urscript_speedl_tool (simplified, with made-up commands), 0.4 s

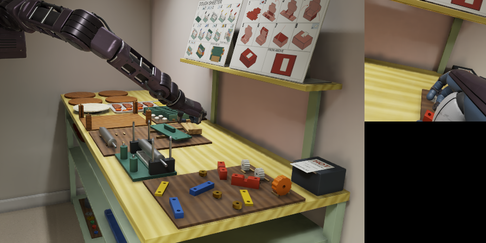R 39 306 1124, 3 88 48, 99 -10 12, 21, tips 14 16 90, 14 62 91, 5 37 62, -9 34 56, -18 33 50. Base. Camera 486, 1 26 97, 100 -3 0

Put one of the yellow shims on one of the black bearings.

speedl(in_tool([-0.131, -0.065, 0.003, -0.04, -0.02, 0.23]), a=5)
rq_move(189)
set_thumb([0.000, 0.000, 0.000])
set_index([0.000, 0.000, 0.000])
set_middle([0.000, 0.000, 0.000])
set_ring([0.000, 0.000, 0.000])
set_little([0.000, 0.000, 0.000])
set_base([0.000, 0.000, 0.000])
